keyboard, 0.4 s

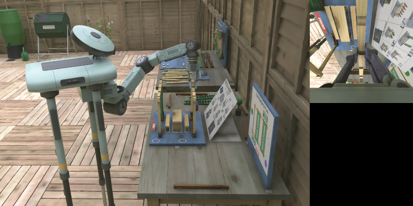R 209 668 1816, -1 97 -26, 100 0 -7, 16. Base. Camera 962, -2 39 92, 100 4 0

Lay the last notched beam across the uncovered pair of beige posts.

> f5 x16
